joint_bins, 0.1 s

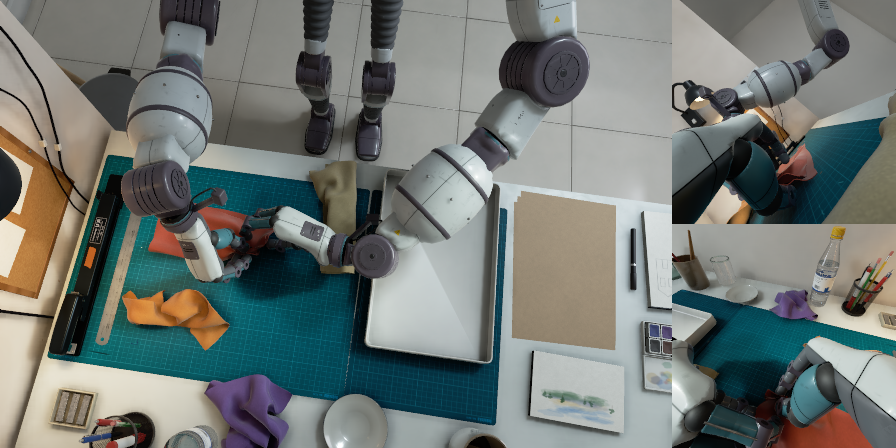R joints 39 13 -11 88 33 -86 22, 717 -135 54, -32 39 -86, 94 3 -34, 1, tips 21 47 153, 30 67 154, 6 69 154. L joints 61 24 -70 65 -38 55 61, 671 -101 40, 9 -69 -72, 29 71 -64, 36, tips 22 -30 153, 30 -86 155, 6 -86 155. Torso joints 529. Base. Camera 924 78 1038, -29 -3 -96, -14 99 1

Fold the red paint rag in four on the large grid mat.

128 128 128 128 128 128 128 0 128 128 128 128 128 128 128 128 128 128 127 128 127 128 127 128 79 128 128 128 128 128 128 128 128 128 128 128 128 128
